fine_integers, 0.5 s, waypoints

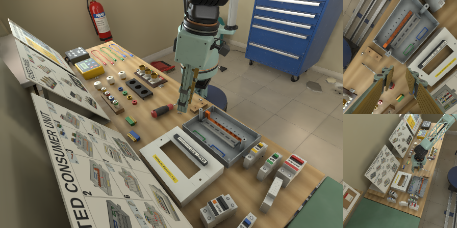R 824 251 130, 7 -19 -98, 99 9 6, 42. Base. Camera 1275 465 534, -63 -39 -67, -44 89 -10
82356,25077,12989,20027,21737,-1343,4163,0,0,0

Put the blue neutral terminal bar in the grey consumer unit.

89607,14643,12563,11794,25396,-1242,5758,3,3,2
